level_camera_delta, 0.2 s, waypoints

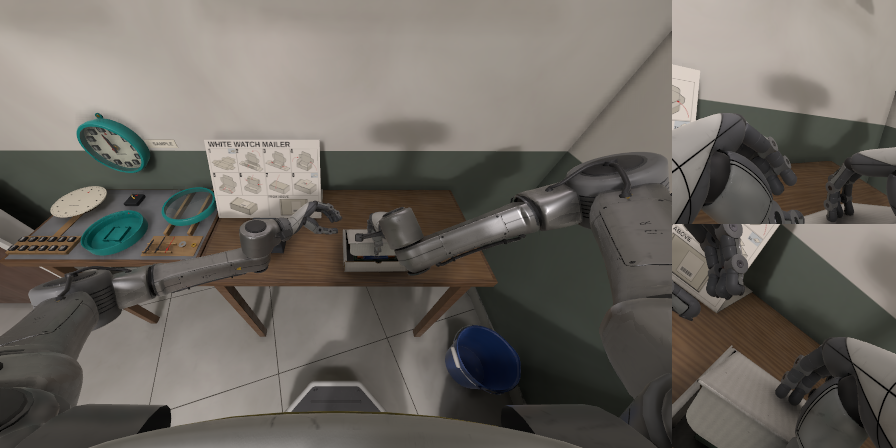R 122 573 431, 0 100 3, -2 -3 100, 60, tips 12 11 134, 25 86 135, 6 88 135, -11 82 131. L -3 513 449, 83 56 5, -16 32 -93, 24, tips 15 -31 134, 25 -71 135, 7 -70 135, -11 -71 131. Base. Head 0 49. Camera 1482, 0 75 66, 100 0 0

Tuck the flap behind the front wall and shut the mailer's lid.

R502514495510501500485t502507500i500498500m500498501r500500500 L497482507489493514500t500501500i500500500m500500500r500500500 B500500500
